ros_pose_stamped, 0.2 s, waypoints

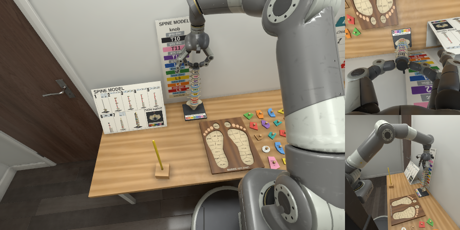R 322 -627 373, 0 0 -100, 100 5 0, 32, tips 0 -29 158, 30 96 175, 0 26 160, -30 96 175. Base. Camera 310 97 858, 14 -62 -77, -99 -13 -8
pose: {position: {x: 0.3221, y: -0.6269, z: 0.3732}, orientation: {x: 0.690, y: 0.724, z: 0.001, w: 0.003}}
gripper: {position: 0.0316}
thumb: {thumb_x: 0.0000, thumb_y: -0.0293, thumb_z: 0.1580}
index: {index_x: 0.0303, index_y: 0.0964, index_z: 0.1749}
middle: {middle_x: 0.0000, middle_y: 0.0256, middle_z: 0.1599}
ring: {ring_x: -0.0303, ring_y: 0.0962, ring_z: 0.1750}
base: {forward: 0.0000, left: 0.0000, turn_left: 0.000}

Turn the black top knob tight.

pose: {position: {x: 0.3212, y: -0.6260, z: 0.3730}, orientation: {x: 0.521, y: 0.854, z: 0.001, w: 0.002}}
gripper: {position: 0.0359}
thumb: {thumb_x: 0.0000, thumb_y: -0.0310, thumb_z: 0.1577}
index: {index_x: 0.0303, index_y: 0.1174, index_z: 0.1629}
middle: {middle_x: 0.0000, middle_y: 0.0279, middle_z: 0.1598}
ring: {ring_x: -0.0303, ring_y: 0.1172, ring_z: 0.1629}
